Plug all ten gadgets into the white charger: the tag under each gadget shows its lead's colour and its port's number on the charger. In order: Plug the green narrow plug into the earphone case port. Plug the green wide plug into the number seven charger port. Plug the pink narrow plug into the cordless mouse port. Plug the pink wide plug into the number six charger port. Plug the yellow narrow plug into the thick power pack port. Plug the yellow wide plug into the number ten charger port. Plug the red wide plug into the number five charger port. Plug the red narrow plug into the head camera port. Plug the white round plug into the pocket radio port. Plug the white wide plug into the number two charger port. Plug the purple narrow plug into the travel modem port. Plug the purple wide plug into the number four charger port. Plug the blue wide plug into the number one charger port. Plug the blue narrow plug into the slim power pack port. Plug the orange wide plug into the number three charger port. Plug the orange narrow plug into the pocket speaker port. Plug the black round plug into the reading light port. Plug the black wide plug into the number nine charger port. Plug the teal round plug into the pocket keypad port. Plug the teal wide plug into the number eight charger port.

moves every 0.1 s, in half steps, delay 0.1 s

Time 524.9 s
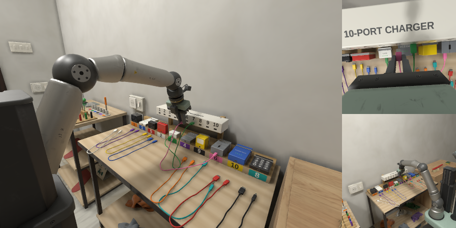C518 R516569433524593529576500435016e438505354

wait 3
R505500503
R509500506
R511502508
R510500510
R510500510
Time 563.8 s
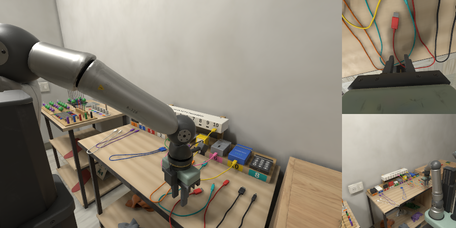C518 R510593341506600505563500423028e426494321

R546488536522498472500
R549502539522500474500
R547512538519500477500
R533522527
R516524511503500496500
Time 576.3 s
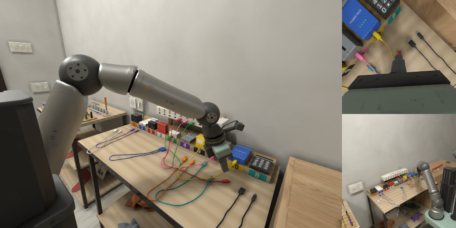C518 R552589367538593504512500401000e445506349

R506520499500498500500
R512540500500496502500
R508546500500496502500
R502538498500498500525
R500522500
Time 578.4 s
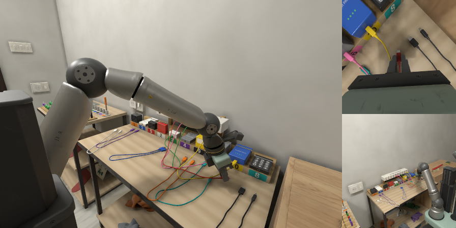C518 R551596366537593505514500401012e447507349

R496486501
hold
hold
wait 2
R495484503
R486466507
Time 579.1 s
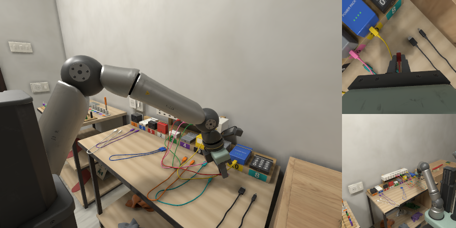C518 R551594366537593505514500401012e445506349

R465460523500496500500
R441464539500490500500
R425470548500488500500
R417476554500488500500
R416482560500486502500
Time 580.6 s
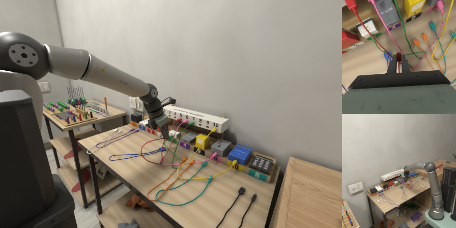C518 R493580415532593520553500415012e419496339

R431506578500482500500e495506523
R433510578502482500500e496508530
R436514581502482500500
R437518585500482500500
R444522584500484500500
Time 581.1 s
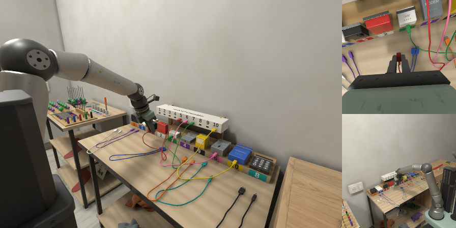C518 R474583437528593525567500426012e416500349

R446526585502486500500
R452528584502488500500
R474532574500490500500
R498532561500492500500
R512520541
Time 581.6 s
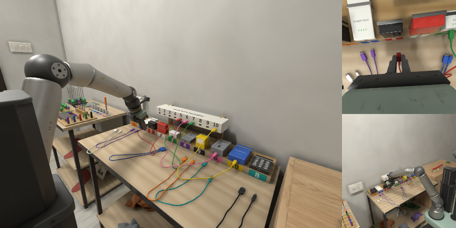C518 R463591459525593528575500434012e415508366

R515508526
R510502510
R504500503
hold
hold
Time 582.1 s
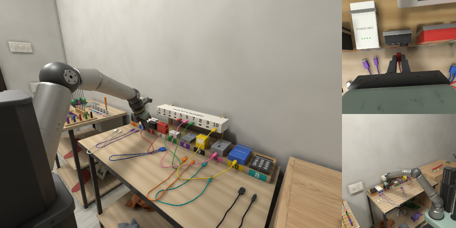C518 R466593464524593529576500435012e417510369

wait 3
R504502501
R509502504
R511502508
R510500510
R508498510
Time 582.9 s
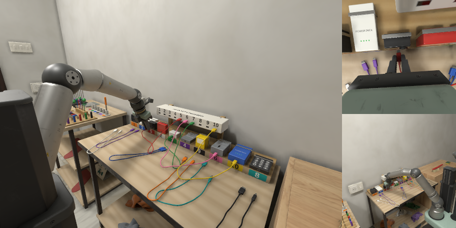C518 R468593466524593528576500435012e418511371

R507500507502500498500
R508500510
R510500512503500496500
R513500515505500495500
R513500515507500495500
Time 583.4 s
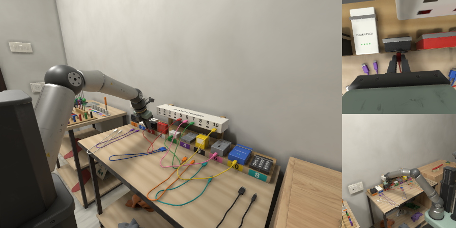C518 R469593467525592529576500435012e418512372

R512498513504500499500
R510498510502500500500
R507500507
R502500502502500498500
R500500498
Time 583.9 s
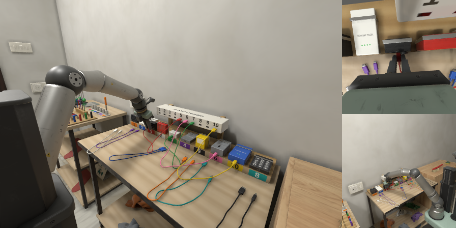C518 R469593467524592529576500435012e418512372

R497500495500500500500
hold
hold
R497500495498500502511
hold
hold
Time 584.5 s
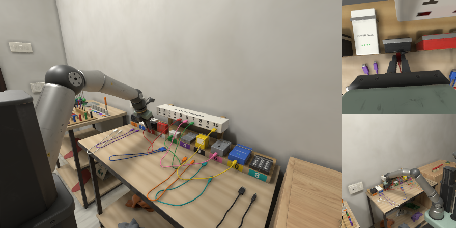C518 R469593467524592529576500435022e418512371

hold
R496492497
R492476490
R477466483500498500500
R455464479500492500500
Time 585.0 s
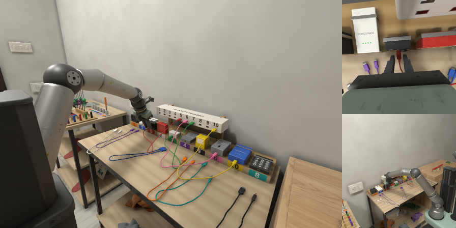C518 R467589465524593529576500436023e417509368

R432476484500482500500
R414492501500476500500
R403506515498472500500
R402512520498470500500
R402514520500470500500
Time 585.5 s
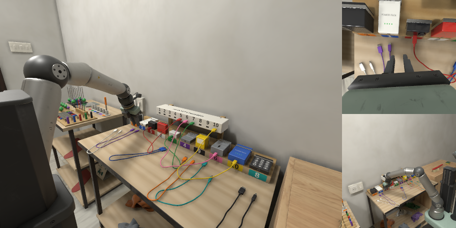C518 R445586465518593533588500453023e411506362

R404516521500472500500
R414520519500476500500
R428528520500482500500
R454530515
R480528510500496502500
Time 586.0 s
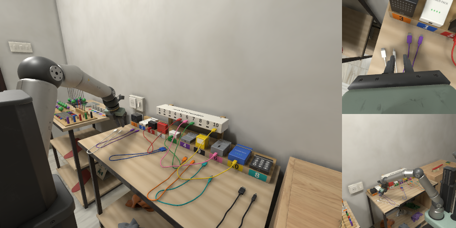C518 R422592470511593536596499473023e406508365

R497520505
hold
R500502500
hold
hold
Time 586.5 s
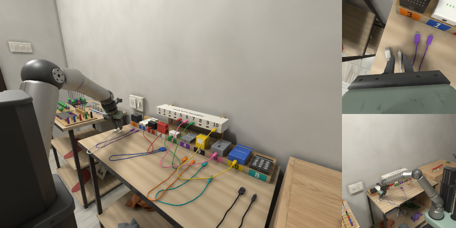C518 R421596471510593536596500474023e407509366

hold
R504514503
R505528503500500498500
R504532501
R500524500
hold
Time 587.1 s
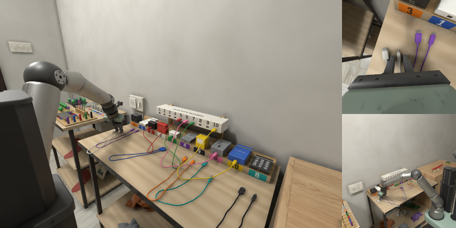C518 R422602472510593536596499474023e406510369

R500504500
R500504500500500500477
hold
hold
hold
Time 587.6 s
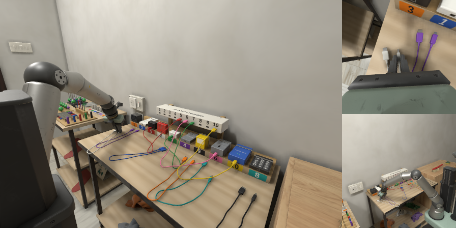C518 R421602472510592537597500474009e406510369

R504500499
R503486496
R502468490
R519454479500506500500
R541454468500510500500
R565462462500514500500
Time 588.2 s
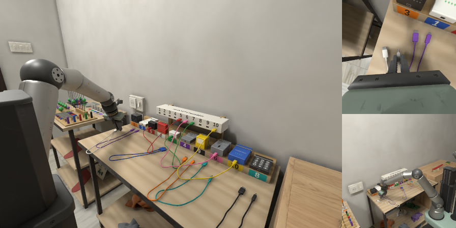C518 R425594468511593536596500471009e408506363

R582470460500518500500
R591478457498520500500
R591478457500520500500
R590482459500522500500
R592484458500522500500
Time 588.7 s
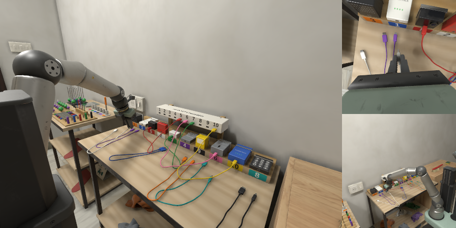C518 R448587457517592534589500455009e413502355

R592486458500520500500
R591488457500520500500
R584504460498518500500
R578520467498516500500
R557536493500512500500
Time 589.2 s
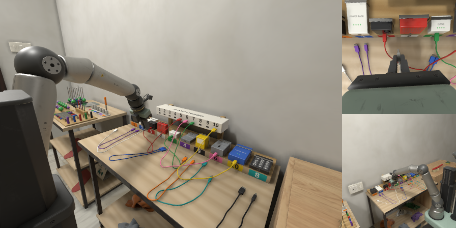C518 R473586445523593529579500439009e419502354

R535542518500508498500
R521530527500504498500
R518512522
hold
R502500502
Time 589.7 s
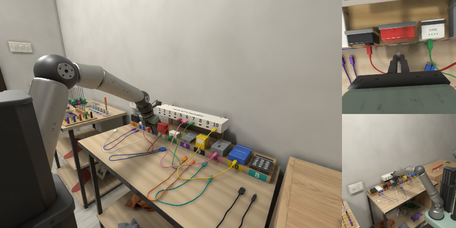C518 R481593449525593528576499435009e421506362

hold
hold
hold
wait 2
R507502506
R514502509
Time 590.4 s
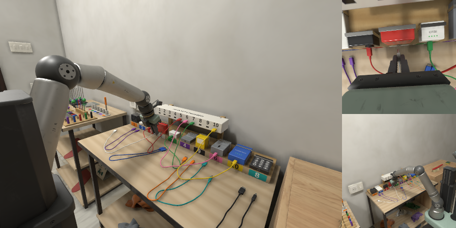C518 R482593450525593528576499435009e422506362

R514502511
R510500510
R510500512
R510500512
R511500515502500498500
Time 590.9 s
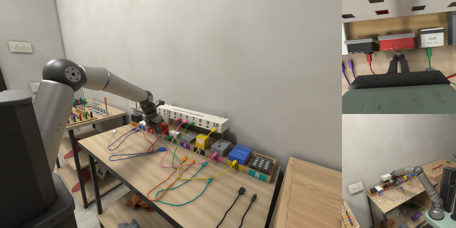C518 R485593452525593528576499435009e423508365

R513500517505500497500
R515500517507500495500
R513500515
hold
R511500515502500498500
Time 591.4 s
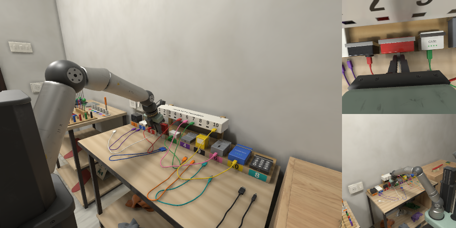C518 R485593453525593528576499435009e424509366

R508500510
R505500507
R502500502502500498500
R500500500
hold
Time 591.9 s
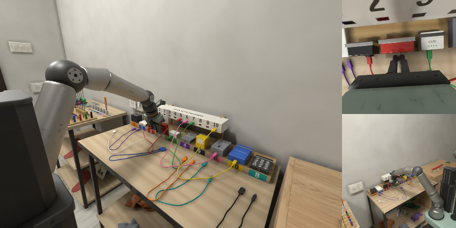C518 R485593453525593528576500435009e424509366

hold
R500500500500500500511
hold
hold
hold
R497492495
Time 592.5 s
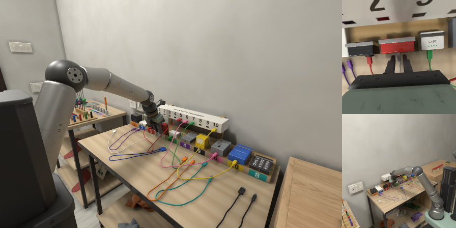C518 R485593453525593528576500435020e424509365

R492476490
R484458480500496500508
R475444472500492500500
R455448480500486500500
R429470506500478502500
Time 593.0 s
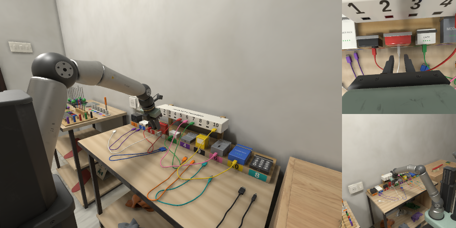C518 R479582448523592530580500440028e421503356

R413490527500474502500
R408504532500474500500
R403510533500472500500
R404514531500470500500
R404516531500468500500
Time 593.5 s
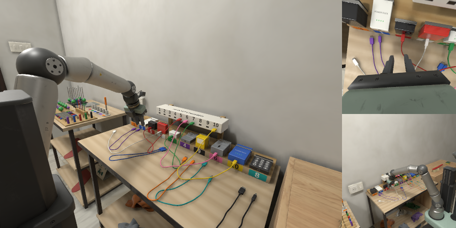C518 R453582457514593535593500463028e416502355

R404514531500468500500
R406514531500470502500
R406514531500472502500
R406516531500474500500e492510519
R406516531500476500500
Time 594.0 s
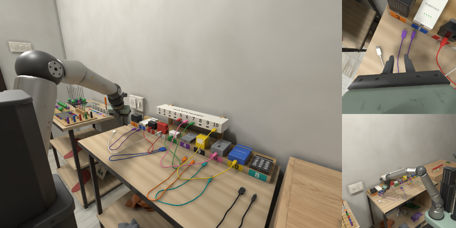C518 R426587465504593537600500490028e412504359

R421520528502480500500
R440530524502484502500
R464532517500490502500
R487530512
R497520505
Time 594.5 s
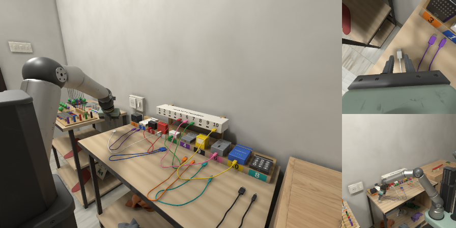C518 R412594471498593537600501503028e410508365

R502510502
hold
hold
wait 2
R502516500500500498500
R504530501
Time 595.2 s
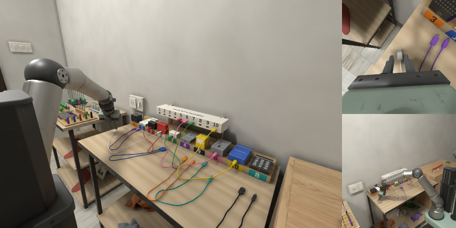C518 R413595472499593538600500503028e410508366

R504534501
R502526498
R500516500
hold
hold
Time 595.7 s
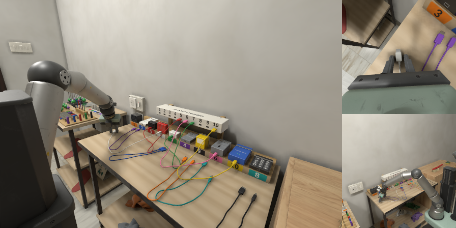C518 R413602472499593538600500503028e410509368

R500502500500500500472
hold
hold
hold
R500492498
R501474494
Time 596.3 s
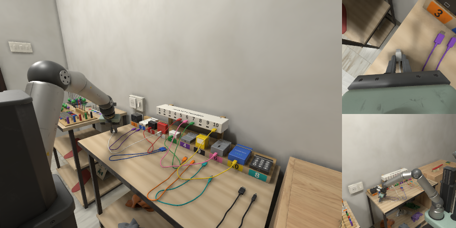C518 R413601471499593538600500503016e410509367

R515456487500506500500
R539446479500514500500
R564446477500520500500
R586452479500526500500
R596460479500530500500
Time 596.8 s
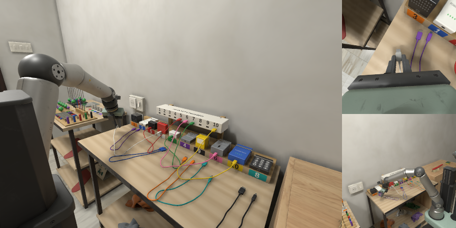C518 R427588466505593538599500488016e412504360

R599462478500532500500
R599462478500534500500
R598462480498534500500
R598462480498534500500
R601464478500534500500
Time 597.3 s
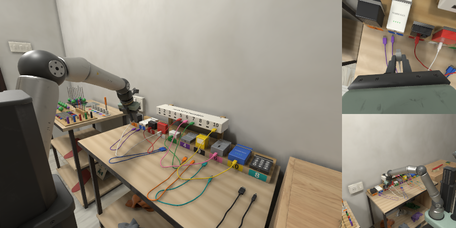C518 R454577460516593534590500457016e416503357

R601464478500532498500
R600466480500530498500
R593472487500524500500
R584480497500516500500
R563490511500510500500
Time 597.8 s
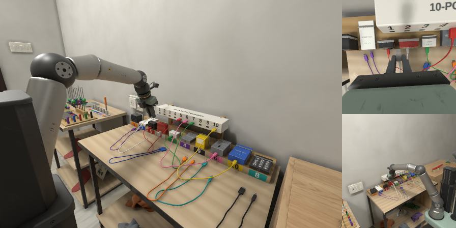C518 R480569456524593529577500436016e422506361

R539498518
R519504516
hold
R500500502
hold
hold
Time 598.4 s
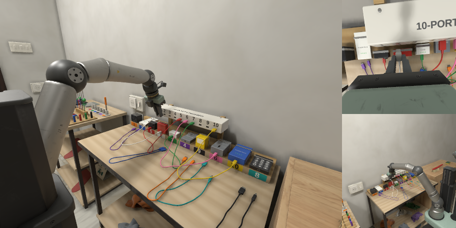C518 R486569459524593528576500435016e425508365

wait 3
R505500503
R512502509
R512502511
R510500510
R510500510500500498500
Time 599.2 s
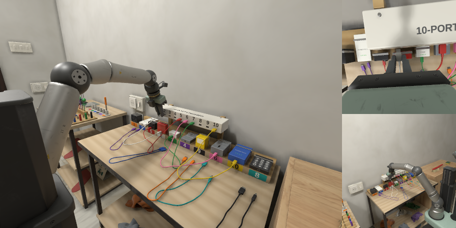C518 R488569461524593528576500435016e426510367

R510500512
R510500512502500498500
R513500515
R513500515505500497500
R513500515507500495500
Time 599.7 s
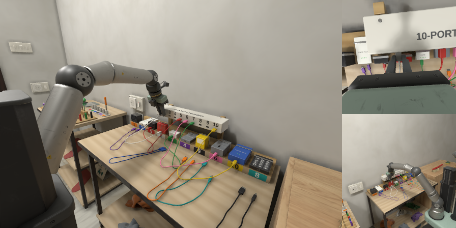C518 R490569463525593528576500435016e428512370

R513500515505500495500
R511500515503500496500
R508500510502500498500
R505500505
R502500502
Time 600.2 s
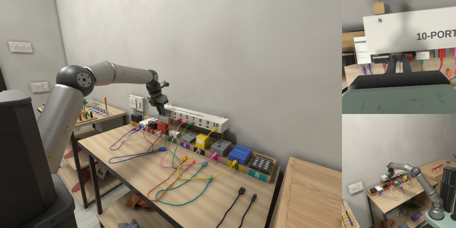C518 R490569463524593528576500435016e428512370

R500500500502500498500
hold
hold
R500500500500500500511
hold
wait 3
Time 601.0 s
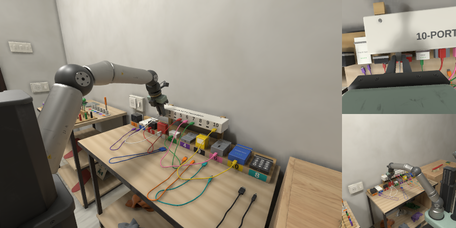C518 R490569463525592529576500435027e427511369

hold
R497490495
R490474488
R472472488500498500500
R446490495500494500497
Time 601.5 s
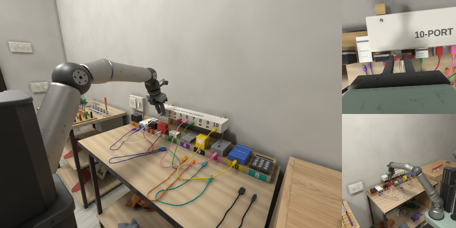C518 R487565461525592529576500435027e425509366

R426516511498492500500
R418538530498490500500
R418554542500488500500
R420558543500486502500
R420562543500486502500
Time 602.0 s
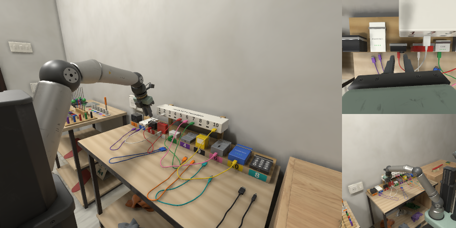C518 R465576469521593531583500444024e418510368

R424564543500488500500
R433564539500490500500
R446562534500492500500
R466552524
R487540516
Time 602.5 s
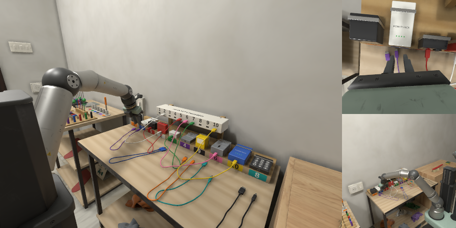C518 R448592479519593532587499451024e413515376

R498524508
hold
hold
hold
hold
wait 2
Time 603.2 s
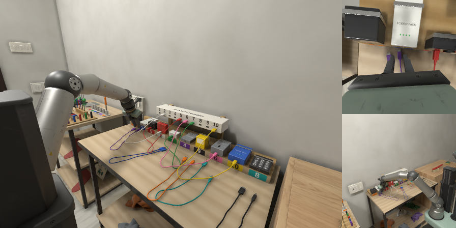C518 R448596480519593532587500451024e413517377

R504516501
R506530501
R504532503500500502500
R500524500
R500516500
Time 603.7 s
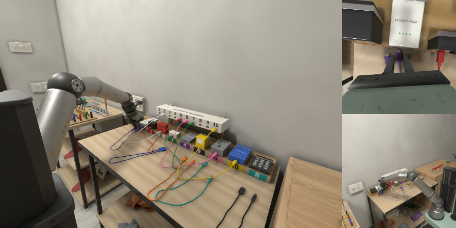C518 R449602480518593532587500450024e413518379

hold
R500504500500498500476
hold
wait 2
R498498500
R495486495
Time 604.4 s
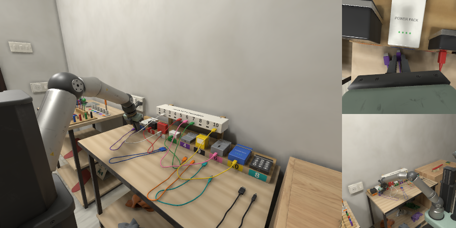C518 R449602480518593533587500451012e413518379

R489472485
R483466476
R481470474
R482478478
R489488485
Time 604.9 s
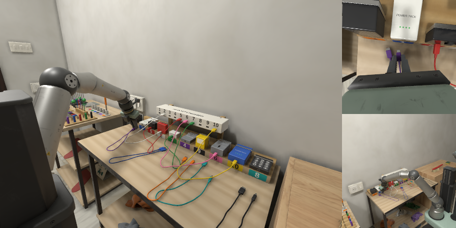C518 R445595475518593533587500451012e411512372

R495494493
hold
hold
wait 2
R509490486
R521480470500502500500
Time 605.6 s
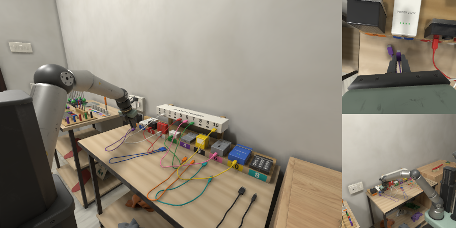C518 R444594473518593532587500451012e411511370

R534466452
R544460438500504500500
R552454427500504500500
R557456422500506500500
R561460421500506500500
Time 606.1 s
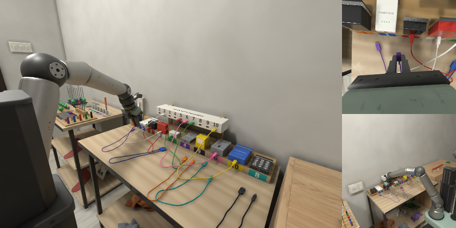C518 R456583457519593533586500449012e415502354

R565466422498506500500
R571474423498508500500
R577480426500508500500
R584484432500508500500
R586488438498506500500
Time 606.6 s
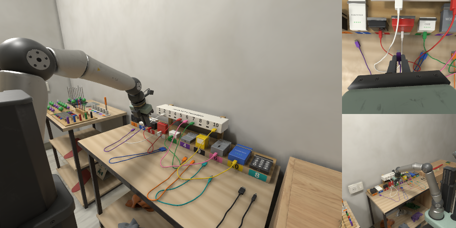C518 R475575435521592532582501443012e419497341

R590492441498506500500
R593492446500508500500
R595498448500508500500
R591510454500506498500
R571544472500506498500
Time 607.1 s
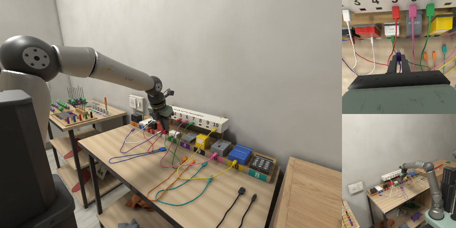C518 R501574420523593529578500438012e425498341

R549576492500506500500
R533584509
R525570517500502500500
R520544522
R518518520
